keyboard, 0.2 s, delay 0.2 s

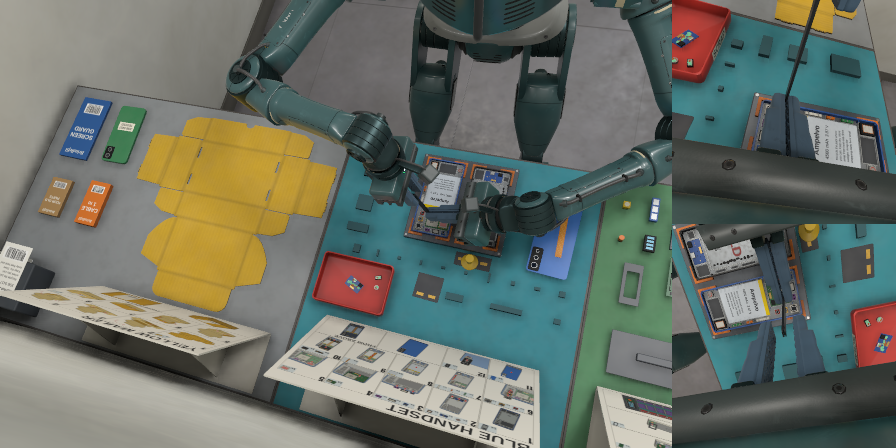R -67 1010 422, 25 96 -8, -29 0 -96, 19. L -34 1096 413, -83 50 25, 28 0 96, 1. Base. Camera 1178, -19 92 34, 98 20 0

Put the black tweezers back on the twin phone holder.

R> a2 r6 w1 L> x1
